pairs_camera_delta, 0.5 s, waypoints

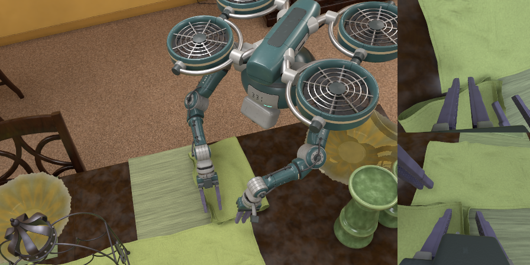R 55 296 1577, 18 96 22, -98 18 1, 46. L 160 336 1541, -18 65 74, -97 0 -23, 16. Camera 1510, -12 -58 -80

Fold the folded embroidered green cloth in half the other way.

R: position x=-1 y=-2 z=-6 rotation rx=+0.0 ry=+0.4 rz=-0.6 | L: position x=+0 y=+0 z=+0
